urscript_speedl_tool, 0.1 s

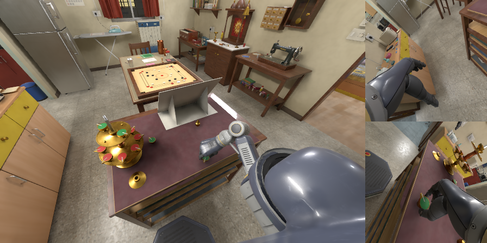R 121 585 318, -4 99 14, -97 0 -26, 21, tips 15 20 124, 14 69 126, 6 44 67, -10 40 60, -21 40 54. L -671 462 45, 0 100 0, 50 0 -87, 96, tips 15 12 123, 21 -106 124, 4 -106 125, -13 -107 122, -28 -104 102. Base. Head -25 45. Camera 1445, 0 71 71, 100 0 0

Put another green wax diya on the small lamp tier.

speedl(in_tool([-0.012, 0.011, -0.070, 0.00, 0.00, 0.00]), a=5) # right
rq_move(239) # right
set_thumb([0.000, 0.000, 0.000]) # right
set_index([0.000, 0.000, 0.000]) # right
set_middle([0.000, 0.000, -0.009]) # right
set_ring([0.000, 0.000, 0.000]) # right
set_little([-0.003, 0.008, -0.010]) # right
speedl(in_tool([0.000, 0.000, 0.000, 0.00, 0.00, 0.00]), a=5) # left
rq_move(0) # left
set_thumb([0.000, 0.000, 0.000]) # left
set_index([0.000, 0.000, 0.000]) # left
set_middle([0.000, 0.000, 0.000]) # left
set_ring([0.000, 0.000, 0.000]) # left
set_little([0.000, 0.000, 0.000]) # left
set_base([0.000, 0.000, 0.00])
set_head([0.00, 0.00])
